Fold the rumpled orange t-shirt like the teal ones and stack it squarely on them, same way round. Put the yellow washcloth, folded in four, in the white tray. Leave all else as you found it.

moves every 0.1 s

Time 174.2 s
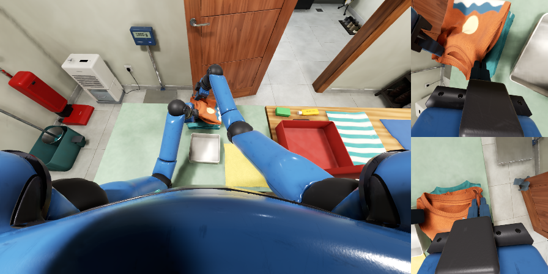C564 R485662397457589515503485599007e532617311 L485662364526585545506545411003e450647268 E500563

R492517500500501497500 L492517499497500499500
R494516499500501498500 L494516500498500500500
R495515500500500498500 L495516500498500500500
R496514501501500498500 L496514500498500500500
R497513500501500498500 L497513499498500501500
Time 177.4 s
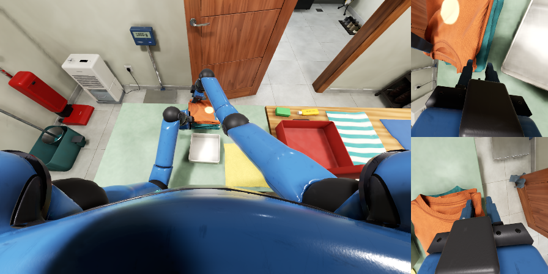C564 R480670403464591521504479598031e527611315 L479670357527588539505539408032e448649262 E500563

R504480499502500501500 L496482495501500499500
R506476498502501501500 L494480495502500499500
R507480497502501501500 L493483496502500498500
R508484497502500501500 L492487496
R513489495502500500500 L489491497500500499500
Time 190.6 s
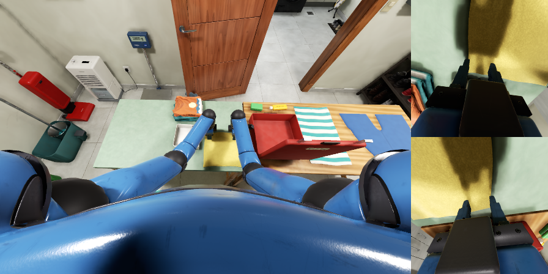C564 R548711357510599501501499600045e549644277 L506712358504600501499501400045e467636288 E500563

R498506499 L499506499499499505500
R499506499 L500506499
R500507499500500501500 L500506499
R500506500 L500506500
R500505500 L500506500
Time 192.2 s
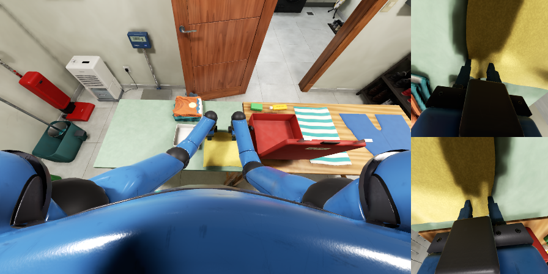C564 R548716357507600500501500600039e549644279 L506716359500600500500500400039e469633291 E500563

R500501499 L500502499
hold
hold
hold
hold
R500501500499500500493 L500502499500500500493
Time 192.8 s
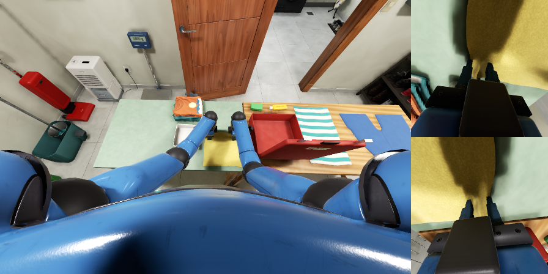C564 R548716357507600500501500600033e549644278 L506716358500600500500500400033e469634291 E500563

R500501499
R500501499500500500495 L500502498499500500495
R500501498
R500501498500500499494 L499502498500500500494
hold
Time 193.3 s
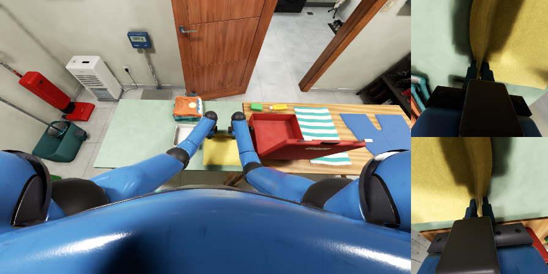C564 R548716357507600500501500600015e549644278 L506716358500600500500500400015e469634291 E500563

R500501498500500500494 L500502497500500500494
hold
R500501498 L499502497
R501501499499500500497 L499502498499500500497
R500501499
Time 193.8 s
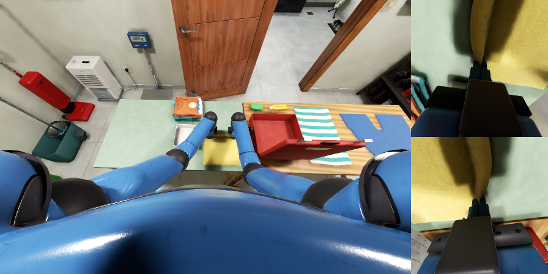C564 R548716356507600500501500600006e549644278 L506716357500600500500500400006e469634290 E500563

R500501499500500500500 L500502498
hold
hold
R500501499500500500490 L499502498500500500490
hold
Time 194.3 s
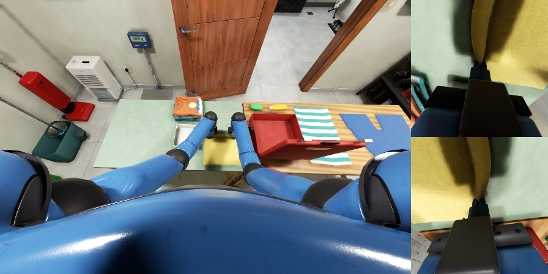C564 R548716356507600500501500600004e550644277 L506716357500600500500500400005e469635290 E500563

hold
R500501499 L500502498
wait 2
R501498498500500499500 L499498497500500500500
R501494498501500498500 L499495496501500499500
R500489497503500497500 L500489496503500499500
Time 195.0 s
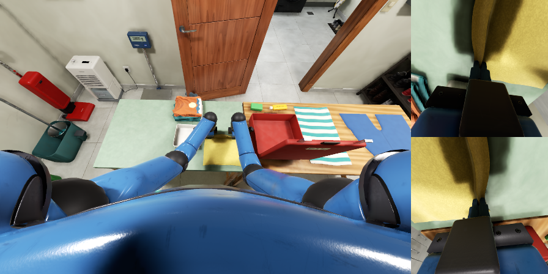C564 R548715355508600501501499600004e549645275 L505715356501600501500501400005e468636287 E500563

R500486495504500497500 L500485495503500499500
R499485494504500497500 L500484494504500498500
R500485494504500496500 L500485494504500498500
R500486493505500496500 L499486492505500498500
R500487490506501497500 L499487491506501498500
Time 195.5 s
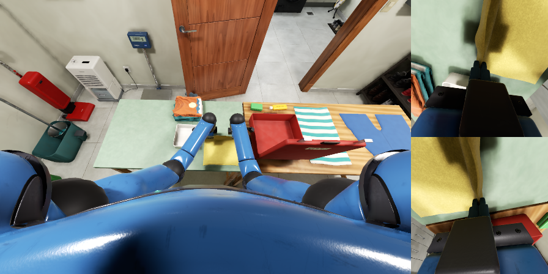C564 R548707352515599509500491600004e549647267 L505707353504600509500509400004e463642279 E500563

R499487488506501497500 L499488488507501499500
R499487485507500497500 L499488485507500499500
R499488483507500497500 L500488482507500498500
R500490483507501497500 L500490482507500498500
R500492483507501497500 L499493483507500498500
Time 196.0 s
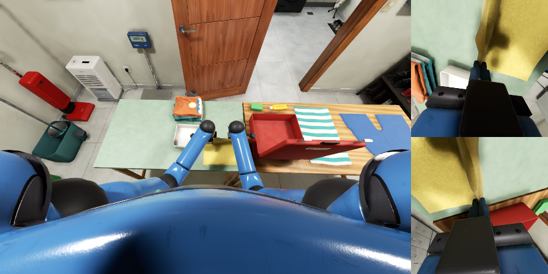C564 R548700344520596521501478598004e550650253 L505700345507597522499522402004e457647265 E500563

R500495484507500498500 L499495484506500498500
R499499485507500499500 L500498484507501499500
R499501485507500499500 L500501485507500500500
R500503484507500500500 L500503485507500500500
R500504484507500500500 L500504484507500500500
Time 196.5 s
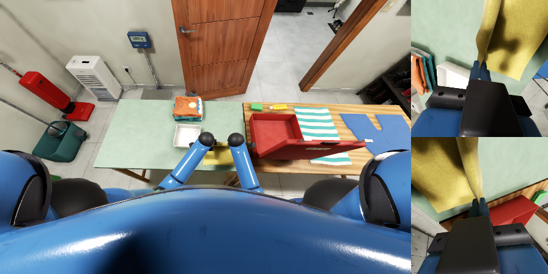C564 R547699335523592533500466594004e553650238 L505699336509594534500534406004e450650253 E500563

R500506485507500500500 L500506484507500500500
R500506486507500500500 L499507486507500500500
R500507487507500500500 L499507487507500500500
R499507488507500500500 L500507488507500500500
R500509488507500500500 L500509489507500500500
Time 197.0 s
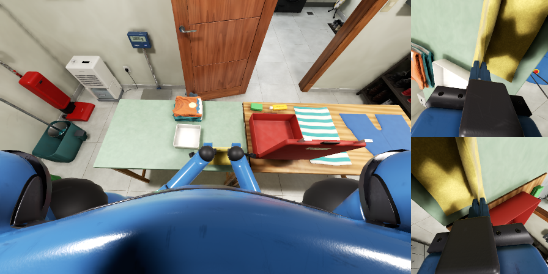C564 R547703328523587544501455589004e558648225 L505703329509589545500545411004e443650244 E500563

R500511488506499501500 L500511489507500500500
R500513489506499501500 L499513489507500500500
R499513491507500501500 L499513491507500500500
R499511493506500501500 L499510493505501500500
R500507495 L500507495503501500500
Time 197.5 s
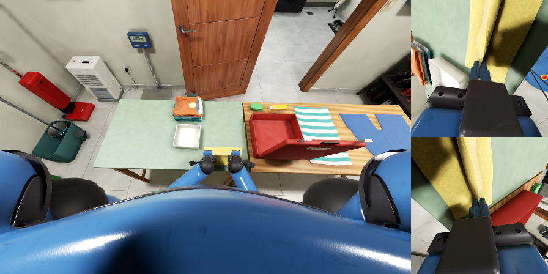C564 R547710322521581555501444583004e562646217 L504709323509583556499556417004e438650240 E500563

R500503498502499500500 L500504498502500500500
L500501500
R500501500500500500500
R500500500
hold
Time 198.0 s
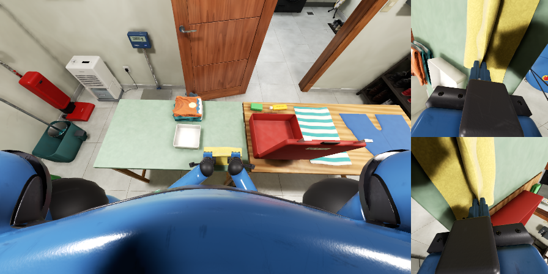C564 R547711321521580556500443582004e563645216 L504711322509582557499557418004e437650239 E500563

R500500500500500500510 L500500500499500500510
R500500499497500500508 L500500500497500500508
R500500499493500500520 L500501500493500500520
R500501500489500500500 L500502499489500500500
R500501500487500500526 L500501498487500500522
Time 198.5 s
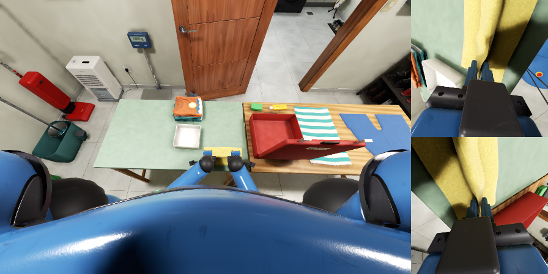C564 R547711321521586547500452587012e561647219 L504711322509587548499548413013e440650241 E500563

R500501498485500500500 L500501498485500500500
R500501498486500500522 L500501499486500500524
R500500499489500500500 L500500499489500500500
R500500499493500500500 L500500498493500500500
L500500499497500500500
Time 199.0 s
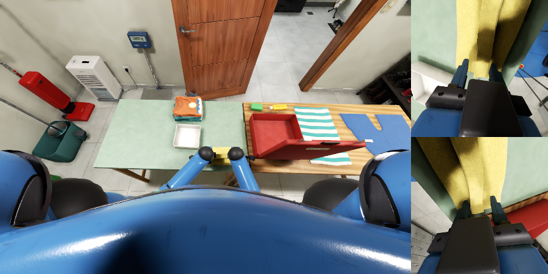C564 R547711320521594527500472596048e557649227 L504711321509596528499528404049e445650245 E500563

hold
hold
hold
R500501500497500501503 L500501500497500501503
R500503499494500502507 L500503499494499502506
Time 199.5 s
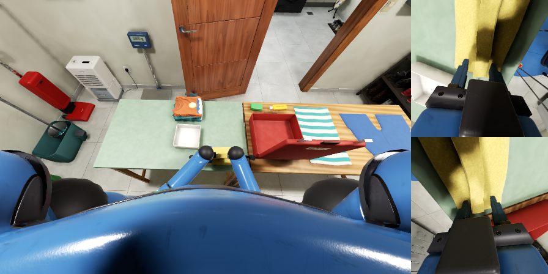C564 R547711320520594527500473596048e556649229 L504712321509596527499527404049e446650247 E500563

R500505498491500503500 L501505499491499502500
R500506497488500504510 L500506498489500503509
R500505497487499504500 L500505498488500504500
R500504497488499504500 L500504498488499504500
R500502497493500503500 L500502498492499502500
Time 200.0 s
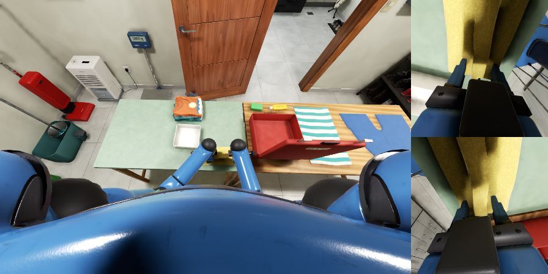C564 R547714319513599505500495600058e553650237 L504715320502600506499506400058e452650255 E500563

R500500497 L500500496
R500499494 L500499494
R500499492 L500500492
R500500491 L500500491
R500500491 L500500491
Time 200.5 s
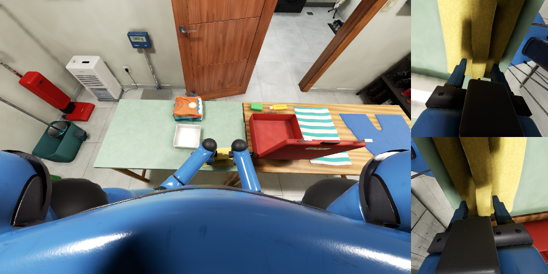C564 R547714316512599504501496600058e553650235 L504715317502600503500503400058e452650254 E500563

R500500490 L500500490
R500500490 L500500490
R500500494
L499500498
hold
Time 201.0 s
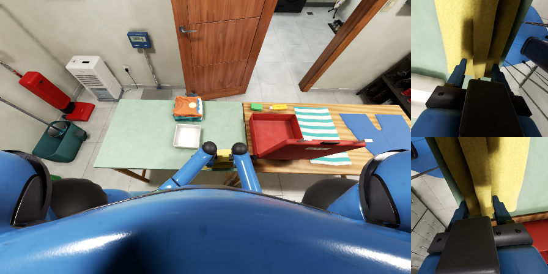C564 R547714312512599504501496600058e554650231 L504715313502600504500504400058e450650252 E500563

R500500500 L500500500
hold
hold
hold
L501500500
hold
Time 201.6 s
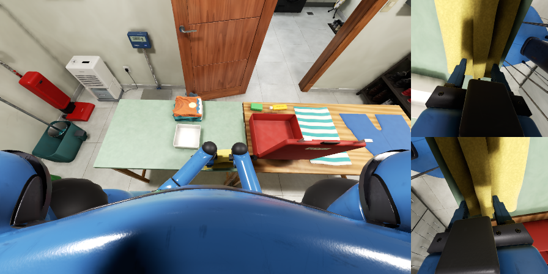C564 R547714312512599504501496600058e554650231 L504715313502600503500503400058e450650251 E500563

hold
hold
R500500501500499500490 L500499500501500500495
R500500503501499500480 L500499501502500500490
R500500506503500500500 L500499503503500499500
R500500507504500500471 L500498504504500499485
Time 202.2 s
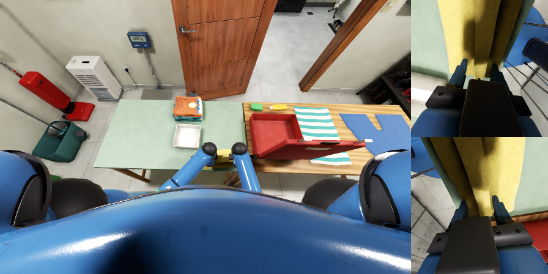C564 R547714314512599507500493600050e554650231 L504714314503600507500507400047e450650251 E500563

R500500506504500500500 L500498503504500499500
R500499504503500500490 L500499502504500499493
R500499502502500500492 L500499501503500500500
R500500500501500500490 L500500499501500500493
R500500499 L500500497
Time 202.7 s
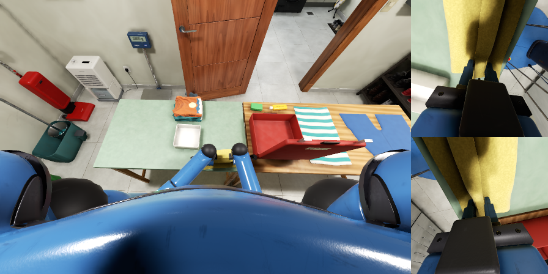C564 R547714315512599510500490599020e554649231 L504714314504599512500512401029e448650249 E500563

R500499498500500500490 L500500496500500500490
R500499497 L500500496500500500490
R500499497500500500494 L500499495500500500493
R500499497 L500499495
R500499497500500500497 L500500495500500500493
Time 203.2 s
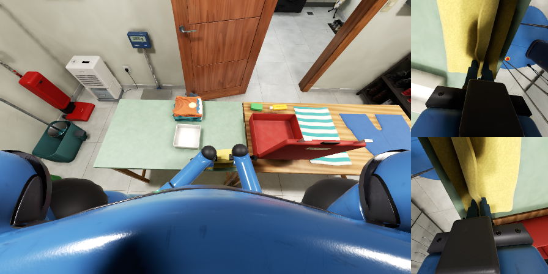C564 R547714313512599510500490599009e555649229 L504714312504599512500512401009e447650248 E500563

R500499497 L500500496
R500499497 L500500496
L500500497
L500500498
hold
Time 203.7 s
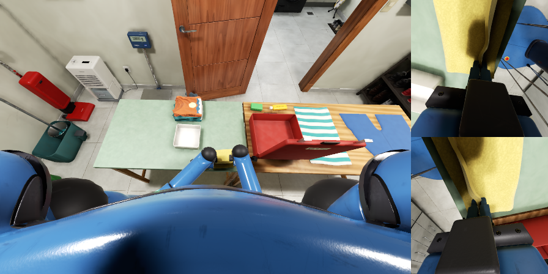C564 R547714313512599510500490599009e555649228 L504714310504599512500512401006e446650247 E500563

hold
hold
R500499499502500499500 L499500499502500500500
R500499499504500499500 L499499499504500500500
R500499499508500500500 L499499499507500500500
R501499498511500500500 L499499499510500500500
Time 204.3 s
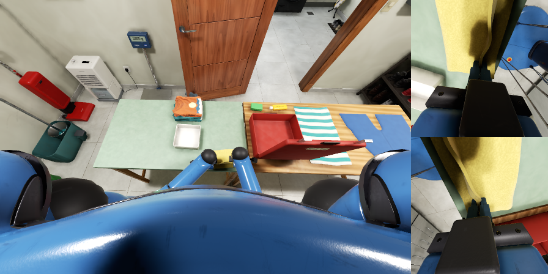C564 R547713312513598517500483599009e556648224 L504714310504598518500518402006e444650244 E500563

R501499498513500500500 L498498498512500500500
R501498499515501500500 L498498498513500500500
R501498498516501499500 L498498499514500500500
R501497499517500499500 L499498499515500500500
R501497499516500500500 L499497499515500500500
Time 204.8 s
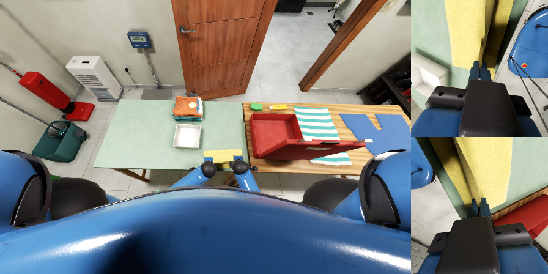C564 R547713312514589544500456590009e562644211 L503713309504591542500542409005e436650239 E500563

R501497499514500500503 L499497500513501500506
R500498499508500500500
R500499498502500500516 L499499499501500500517
R500499499 L500499498
R500499499498500500504 L500499498498500500503
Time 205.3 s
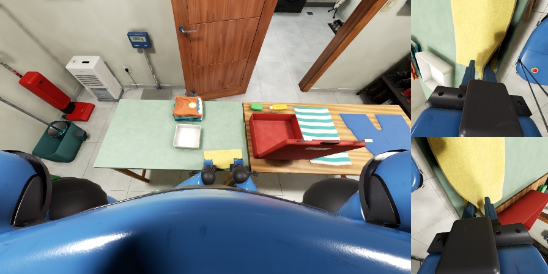C564 R547712311514583554500445583025e565641207 L503712309504585552499552415022e433650238 E500563

R500499496496500500500 L500499495496500500500
R500498492494500500503 L500499492494500500503
R500498489492500500500 L500499489492500500500
R500499487492500499500 L500499488492500500503
R500499487493500500500 L500499487493500500500
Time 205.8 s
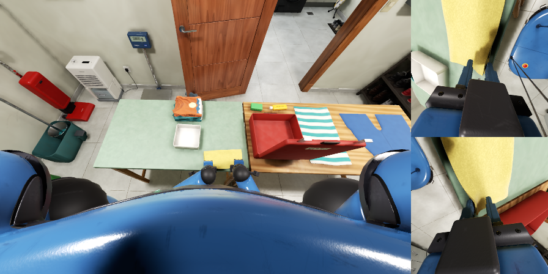C564 R547711307514588546501454589030e565641207 L503711305504590543499543410031e433650238 E500563

R500499488493500500505 L500498488493500500500
R500499490495500500500 L500499490495500500500
R500499494497500500500 L500500493497500500500
R500500497 L500500497498500500500
L500499499499500500503
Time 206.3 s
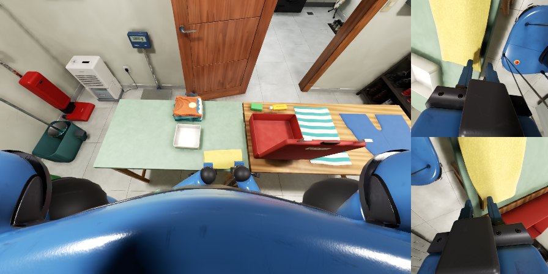C564 R547710302514592537500462593035e565641206 L503711299504594535499535406031e433650238 E500563

hold
L500500500
hold
hold
hold
R500497500499502501503 L499497501
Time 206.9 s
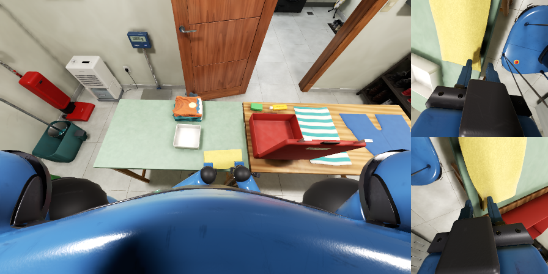C564 R547711302514592537500462593035e565641206 L503711299504594534499534406034e433650238 E500563

R500494501499504501500 L498494501
R499490502500506502500 L496491502500500499500
R499487503499508503500 L494488503500500498500
R500485504499510504500 L493485504500500498500
R500486504499511504504 L492484504500500498500
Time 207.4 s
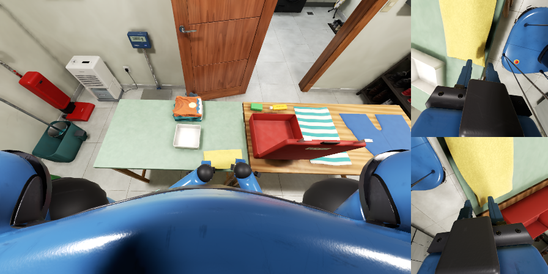C564 R547705303514593534514464592038e564642208 L501705301506594534500534406034e431649236 E500563

R499488503499511504500 L491484504500500498500
R499490504499511504500 L489486505500500498500
R500493504499513504500 L487488505499500498500
R501496503498514504500 L483489505498500498500
R501498503498515504500 L476489507498500498500
